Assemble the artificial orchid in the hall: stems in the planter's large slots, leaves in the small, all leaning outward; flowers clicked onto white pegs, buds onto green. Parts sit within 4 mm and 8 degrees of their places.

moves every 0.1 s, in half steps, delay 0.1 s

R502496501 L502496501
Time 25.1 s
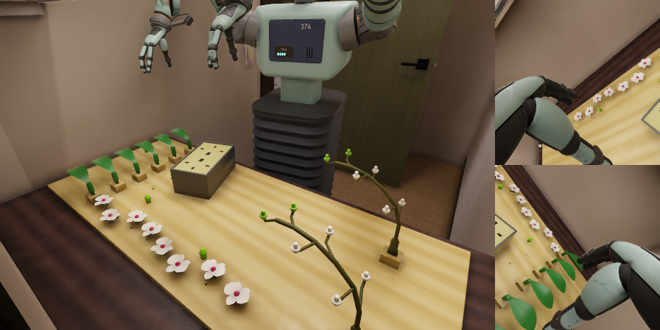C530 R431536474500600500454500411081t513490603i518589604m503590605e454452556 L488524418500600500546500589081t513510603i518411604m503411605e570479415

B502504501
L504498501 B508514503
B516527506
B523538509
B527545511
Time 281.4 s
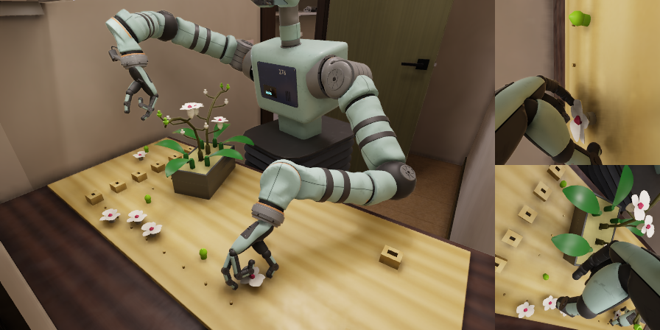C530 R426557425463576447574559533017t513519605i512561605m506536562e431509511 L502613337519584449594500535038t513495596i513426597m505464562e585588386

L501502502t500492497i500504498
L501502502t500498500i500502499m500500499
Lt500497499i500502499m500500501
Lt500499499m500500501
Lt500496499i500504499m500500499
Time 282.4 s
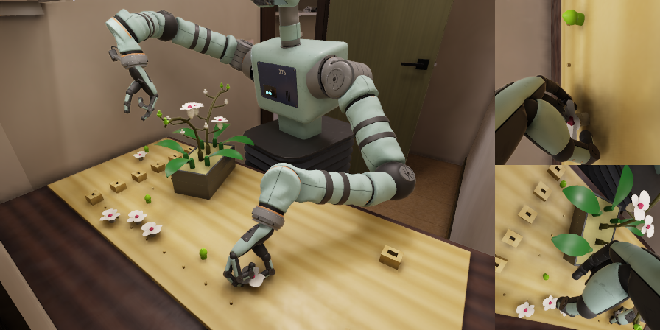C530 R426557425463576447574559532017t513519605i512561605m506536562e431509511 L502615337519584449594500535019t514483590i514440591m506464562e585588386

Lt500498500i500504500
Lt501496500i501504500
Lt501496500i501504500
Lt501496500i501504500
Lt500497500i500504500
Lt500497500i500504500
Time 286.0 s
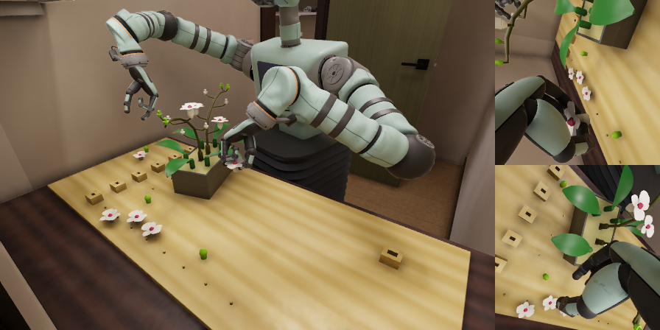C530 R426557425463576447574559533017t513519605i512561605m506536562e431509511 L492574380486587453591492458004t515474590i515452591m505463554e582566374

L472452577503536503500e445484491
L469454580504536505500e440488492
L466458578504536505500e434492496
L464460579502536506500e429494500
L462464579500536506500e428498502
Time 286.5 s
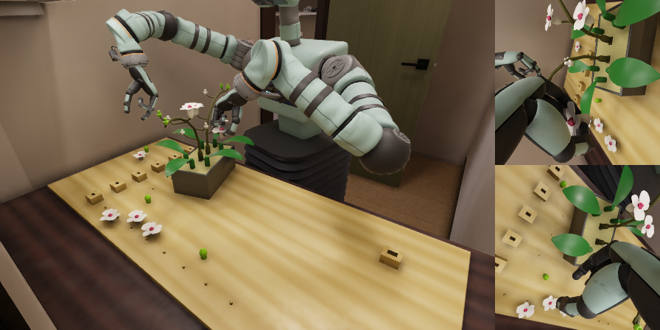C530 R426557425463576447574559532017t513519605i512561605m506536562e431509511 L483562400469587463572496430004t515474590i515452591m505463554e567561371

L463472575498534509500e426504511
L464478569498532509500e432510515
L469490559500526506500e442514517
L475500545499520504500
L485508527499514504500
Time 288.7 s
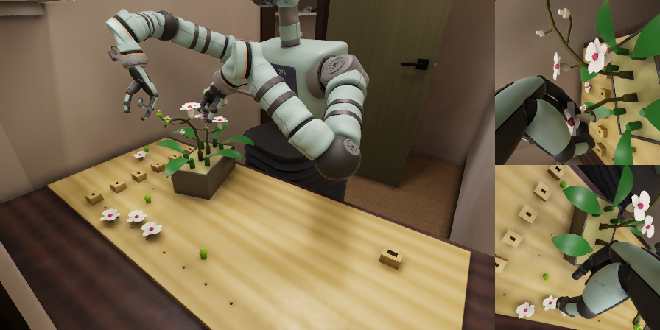C530 R426557425463576447574559532017t513519605i512561605m506536562e431509511 L470563421452584475545500411004t515474590i515452591m505463554e547567376

L503502503
hold
hold
L501494502
L501490502
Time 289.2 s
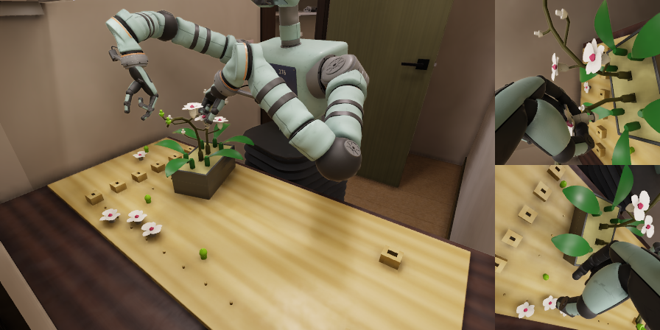C530 R426557425463576447574559532017t513519605i512561605m506536562e431509511 L471563421452584475545500411004t514474590i515452591m505463554e548568376

L501486502
L501484502
hold
L502494501
hold
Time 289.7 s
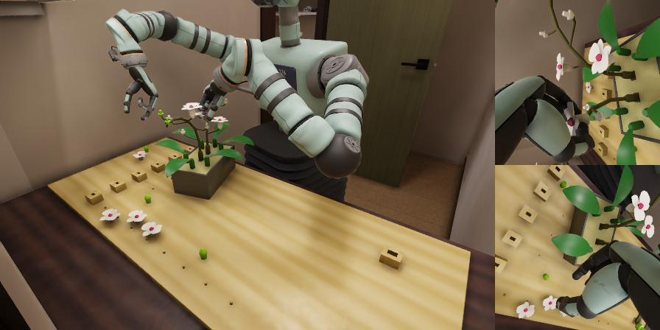C530 R426557425463576447574559532017t513519605i512561605m506536562e431509511 L471561421452584475545500411004t514474590i515452591m505463554e547565376

hold
R498498484500502508500
R492498465501506516500
R489498449500508523500
R488498445501508525500
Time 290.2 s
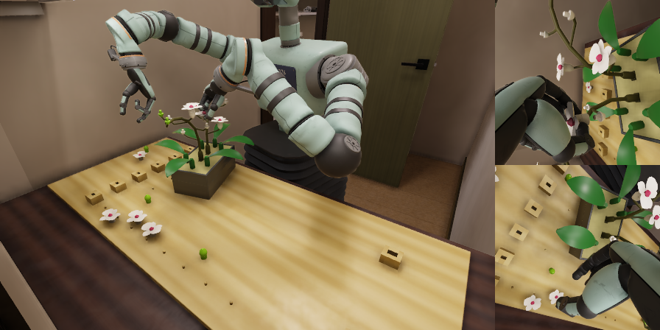C530 R424557420455573449570564531017t513519605i512561605m506536562e433508506 L471561421452584475545500411004t514474590i515452591m505463554e547565376

R492498459500506521500
R496498478500502515500
R498496494
R498496501499500502500
Lt502496499
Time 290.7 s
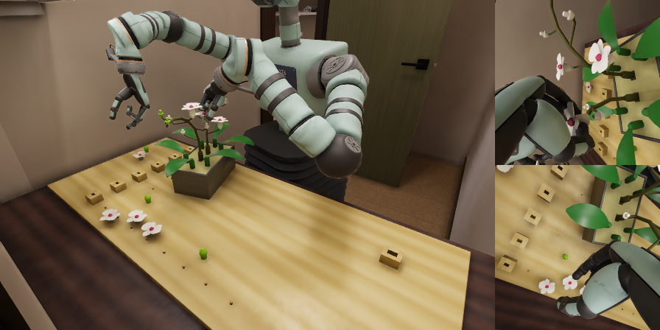C530 R422557412445567451562573529017t513519605i512561605m506536562e439509496 L471561420452584475545500411004t514474590i515452591m505463554e547565376

hold
hold
L505500503501500504500
L507504504504500505500
L506504505
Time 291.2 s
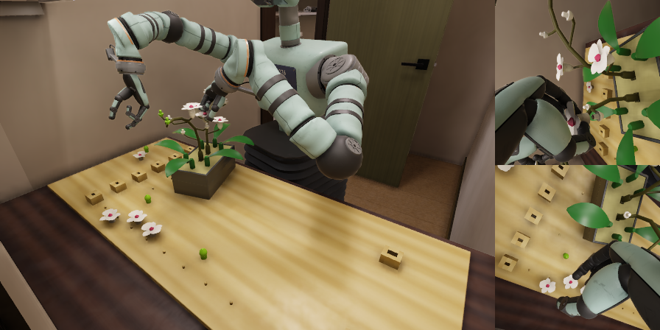C530 R422557412444567451562573529017t513519605i512561605m506536562e439509496 L471561421451584476545501411004t516474591i515452591m505463554e548566376

L503504503
L501504504
L499502502e496514507
L499500502e496514507
L499502504e499508502
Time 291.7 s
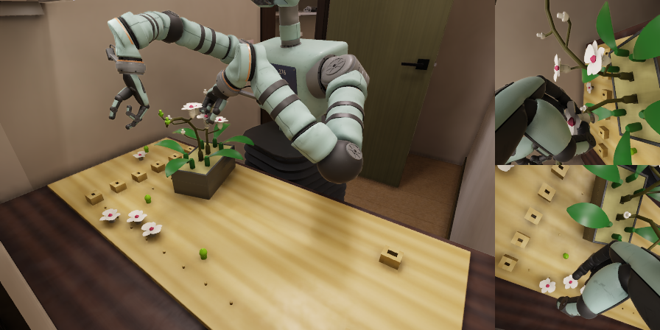C530 R422557412444567451562573529017t513519605i512561605m506536562e439509496 L471563421450583477545502411004t516473591i515452591m505463554e549569377

L501502504e501508502
L501502502e501508502
hold
hold
hold
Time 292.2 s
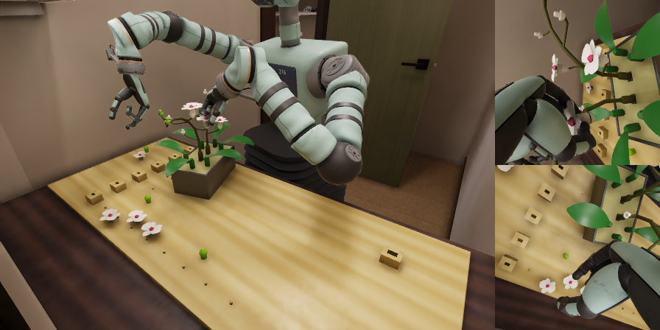C530 R422557412444567451562573529017t513519605i512561605m506536562e439509496 L471564421450583477545502411004t516474591i515451591m505463554e549571377

L501500504496500501500t500493497i501507497
L501502504492502500500t500488494i502512494
L501506502t501486493i503513493
L502510501i502514492m500500499
L500512500
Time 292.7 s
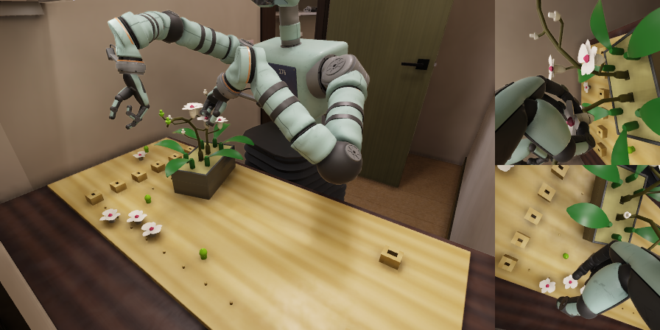C530 R422557412444567451562573529017t513519605i512561605m506536562e439509496 L472565421450582474544499410004t515473590i516452592m505463554e549570377

L498510501
L498508501m500500499
L496506501
L495498504
L495490506
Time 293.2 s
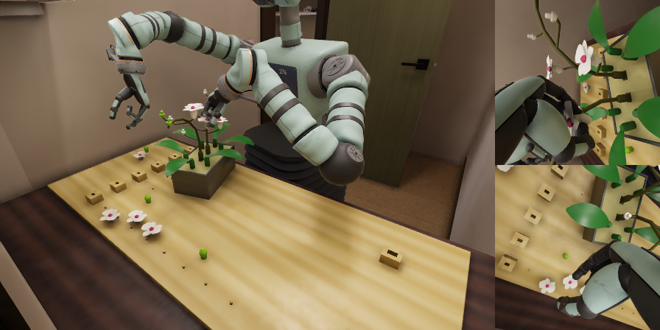C530 R422557412444567451562573529017t513519605i512561605m506536562e439509496 L472565421449582475544499410004t514474590i516452592m505462553e549571377

R501496504
L501494504498498501500
hold
hold
hold
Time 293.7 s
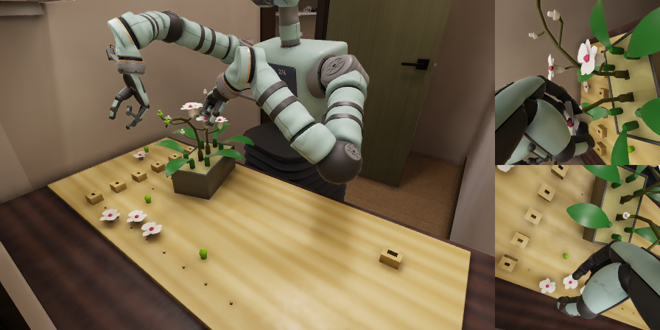C530 R422557412444567451562573529017t513519605i512561605m506536562e439509497 L471565421450582474545499411004t515473590i516451593m505462553e548570377

Lt502487494i502514490
R499498504497498503500 Lt501494498i501507496
R497500505493494506500 Lt500501500i500500501
R495500506489488512500 Li500499500
R494500508486484517500e485494529 L501498502t500502500i500498500
R493500510485480521500e483496534 Lt500502500i500498499
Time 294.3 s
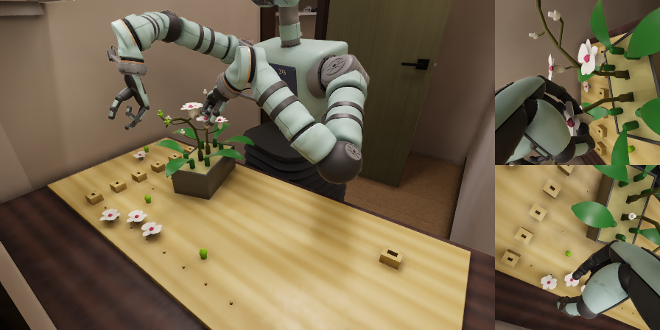C530 R421557412444562445557577528017t513519605i512561605m506536562e437509500 L471564421450582474545499411005t514475591i516450593m505462553e548570377

R493500510484480523500 Lt500504501i500497500
R491500511484480525500 Lt499509501i498490499m500501504
R491500511487478527500 Lt499512500i498485499m500500505
R491500511491478527500 Lt498515503i497482500m500500506
R489500512494478529500 Lt499514507i498484505m500500505
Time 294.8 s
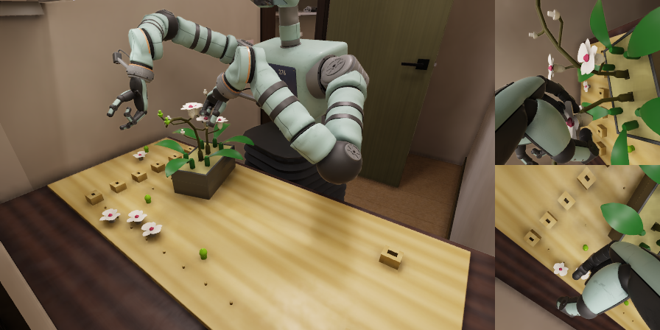C530 R418557413445540427532591525017t513519605i512561605m506536562e432508509 L471565421450582474545499411018t514483591i515441592m505463556e548570377

R486500510496478530500 Lt499509505m500500504
R486498510500478529500 Lt500504502m500500503
R487498512504480528500 Lm500500502
R487496512508480527500 L503494503
R487494512513480525500 L501480504i500501500
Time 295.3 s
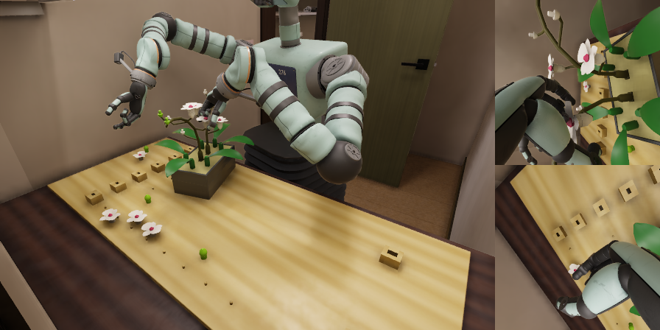C530 R415557416453524415501596527017t513519605i512561605m506536562e429510515 L471565421450582474545499411039t513496596i513425597m505463562e548570377

R487494512519480524500 L502464501
R487494512524480520500 L511448488501506502500
R487492512528482517500 L523440472502512506500e518478489
R491492511529484515500 L536464444504518507500e544510494
R493490510530484510500 L540496416504522507500e564536498
